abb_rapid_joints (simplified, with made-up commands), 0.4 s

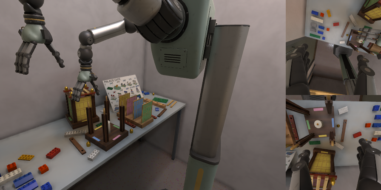R joints 97 -4 -114 72 -65 15 86, 546 78 296, -1 6 -100, 13 99 6, 126, tips 0 -75 145, 23 74 146, 0 73 147, -23 74 146. L joints 141 45 -136 109 -73 29 -126, 503 313 497, 1 0 -100, 0 -100 0, 126, tips 0 76 145, 23 -74 147, 0 -74 147, -23 -74 147. Torso joints 913. Base. Camera -96 644 604, 42 -84 -34, -89 -46 4
T_ROB_R: MoveAbsJ [96.8,-4.4,-113.7,71.8,-65.5,15.0,85.6], v10, fine, tool0;
T_ROB_R: g_MoveTo 126.1;
T_ROB_R: Set_thumb [0.0,-74.6,145.3];
T_ROB_R: Set_index [23.0,74.4,146.4];
T_ROB_R: Set_middle [0.0,73.0,146.8];
T_ROB_R: Set_ring [-23.0,74.4,146.5];
T_ROB_L: MoveAbsJ [140.6,45.5,-136.0,109.0,-73.0,28.7,-125.9], v10, fine, tool0;
T_ROB_L: g_MoveTo 126.1;
T_ROB_L: Set_thumb [0.0,75.7,144.9];
T_ROB_L: Set_index [23.0,-74.0,146.6];
T_ROB_L: Set_middle [0.0,-74.0,146.6];
T_ROB_L: Set_ring [-23.0,-74.0,146.6];
Set_torso [913.4];
Set_base [0.0,0.0,0.0];

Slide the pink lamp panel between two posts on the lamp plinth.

T_ROB_R: MoveAbsJ [98.6,-0.5,-113.2,76.6,-65.6,15.3,82.5], v60, fine, tool0;
T_ROB_R: g_MoveTo 108.6;
T_ROB_R: Set_thumb [0.0,-63.1,145.2];
T_ROB_R: Set_index [23.0,61.5,146.7];
T_ROB_R: Set_middle [0.0,60.4,146.7];
T_ROB_R: Set_ring [-23.0,61.5,146.8];
T_ROB_L: MoveAbsJ [140.6,45.4,-135.9,109.0,-73.0,28.8,-125.8], v10, fine, tool0;
Set_base [-0.1,-0.1,0.0];
